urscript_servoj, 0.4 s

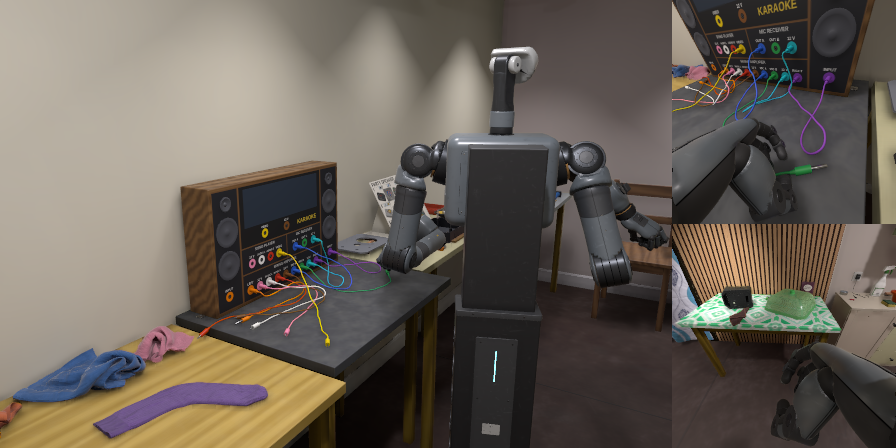R joints -26 14 9 136 -23 -104 125, 309 -497 206, 48 -24 -84, -61 -78 -13, 10, tips 17 28 107, 26 65 109, 6 44 75, -13 40 67. L joints -7 12 -20 100 -30 -96 143, 452 331 38, 44 10 -89, 43 -90 11, 10, tips 17 -28 108, 26 -65 109, 6 -44 75, -13 -40 67. Torso joints 773. Base. Camera -1494 157 702, 95 19 -25, 19 -98 -1
servoj([-0.4529, 0.2400, 0.1564, 2.3821, -0.4088, -1.8126, 2.1768]) # right
rq_move(228) # right
set_thumb([0.017, 0.028, 0.107]) # right
set_index([0.026, 0.065, 0.109]) # right
set_middle([0.006, 0.044, 0.075]) # right
set_ring([-0.013, 0.040, 0.067]) # right
servoj([-0.1282, 0.2046, -0.3451, 1.7499, -0.5180, -1.6777, 2.4924]) # left
rq_move(229) # left
set_thumb([0.017, -0.028, 0.108]) # left
set_index([0.026, -0.065, 0.109]) # left
set_middle([0.006, -0.044, 0.075]) # left
set_ring([-0.013, -0.040, 0.067]) # left
set_torso([0.773])
set_base([0.000, 0.000, 0.0000])

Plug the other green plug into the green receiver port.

servoj([-0.4510, 0.2410, 0.1578, 2.3833, -0.4077, -1.8155, 2.1751]) # right
set_thumb([0.018, 0.027, 0.108]) # right
set_ring([-0.013, 0.040, 0.068]) # right
servoj([-0.1276, 0.2294, -0.3682, 1.7094, -0.4925, -1.6414, 2.5363]) # left
set_ring([-0.013, -0.040, 0.068]) # left
set_base([0.000, 0.000, 0.0001])
